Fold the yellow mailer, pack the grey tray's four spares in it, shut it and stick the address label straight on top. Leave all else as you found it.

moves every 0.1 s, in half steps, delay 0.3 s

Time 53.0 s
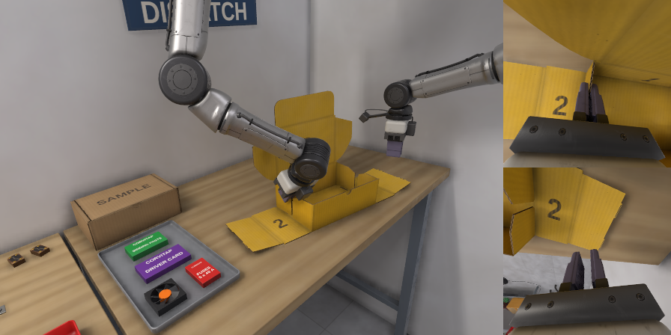C523 R602590473500600500556500583015e650507416 L515602440468578553586500551002e463519422

R532576538500536500500
R519576518500522500500
R508540506
R503510500
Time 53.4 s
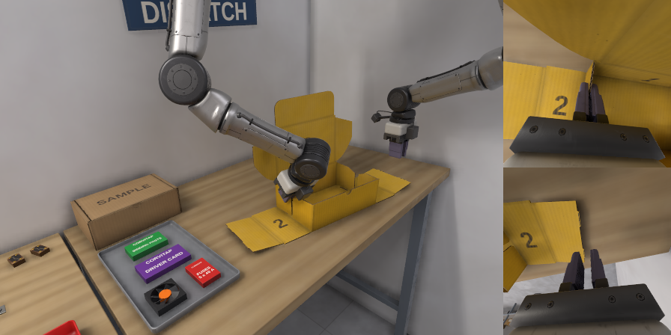C523 R611597485500600500582500557015e644511420 L515602440468578553586500551002e463519422

R501500499500500500500
hold
hold
hold
hold
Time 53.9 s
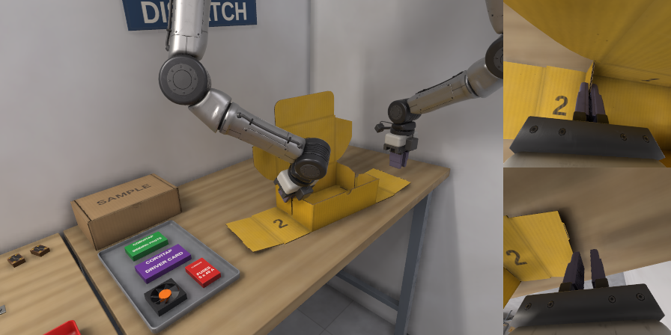C523 R612605486500600500586500551015e639514423 L515602440468578553586500551002e463519422

R500500500
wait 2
R500520500496500504500
R500542500494500508500
R496544498494500511500
R492534494492500512500
R488520492494500511500
R483510491495500510500
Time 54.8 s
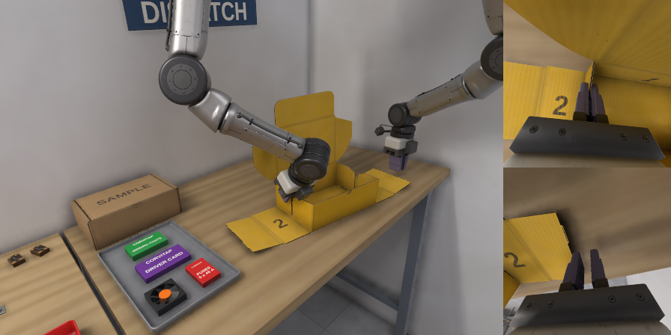C523 R612610487497600498586504551015e638515426 L515602440468578554586500551002e463519422

R486496488494500511500
R488482490491500514500
R485468489489500515500
R482460489491500514500
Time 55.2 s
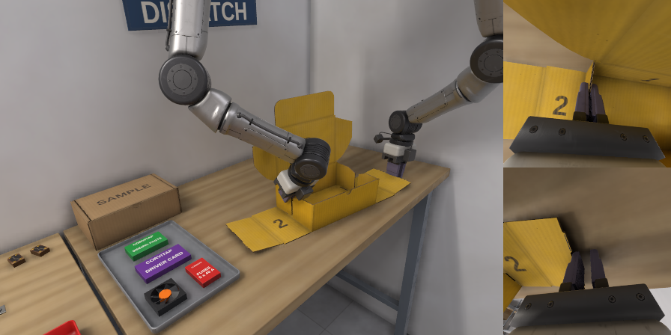C523 R610615485489599493585513551014e635516429 L515602440469578553586500551002e463519422

R479452486
R478444485500500500500
R474438483508500490500
R473438482511502485500
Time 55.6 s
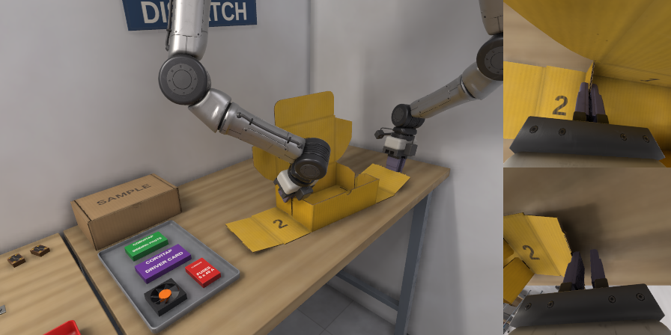C523 R608609484480597487583524550014e638515428 L515602439468578553586500551002e463519422

R479460486506502489500
R492484494502500496500
hold
hold
